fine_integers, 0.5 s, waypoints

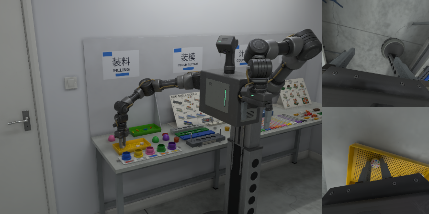R 549 -501 822, 0 0 -100, -87 -50 0, 25. L 357 523 1286, 0 0 -100, 0 -100 0, 110. Base. Camera 1178 1307 1660, -44 -85 -28, -89 46 0
54912,-50098,82190,-27197,15688,25,2494,35741,52251,128641,31409,2,-5,11000,0,0,0

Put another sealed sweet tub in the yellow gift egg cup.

54733,-49498,85682,-27216,15703,-5,2296,35756,52280,128653,31404,-4,-6,11000,57,0,4
